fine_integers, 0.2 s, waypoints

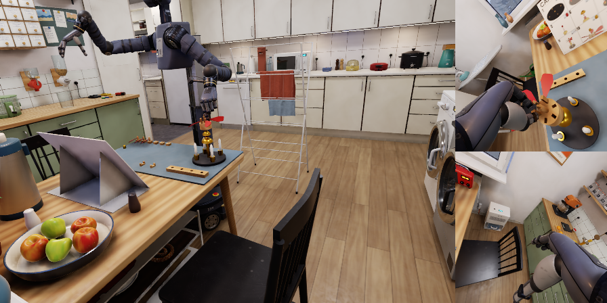R 608 -59 1314, 0 0 -100, 100 1 0, 96, tips 15 -12 123, 21 106 124, 4 106 125, -13 107 122, -28 104 102. L 144 670 986, -5 4 -100, -67 -74 1, 0, tips 15 -38 124, 16 -55 126, 7 -45 63, -10 -43 56, -22 -42 51. Base. Camera 681 1790 1270, -46 -82 -35, -86 51 -7
60751,-5886,131364,-22106,-22288,23,9600,1494,-1205,12306,2111,10565,12424,395,10632,12532,-1254,10668,12163,-2815,10436,10223,14368,67041,98566,-29115,11305,995,0,1529,-3846,12428,1614,-5473,12572,669,-4519,6316,-973,-4255,5629,-2202,-4224,5130,0,0,0

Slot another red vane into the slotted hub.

60770,-5860,131360,-22217,-22207,16,9600,1492,-1200,12307,2112,10562,12425,393,10631,12533,-1256,10666,12164,-2816,10434,10224,15076,67357,98503,-26232,16730,826,0,1672,-4723,12157,1709,-4538,12257,668,-4521,6308,-981,-4271,5618,-2130,-4115,5246,-1,2,13
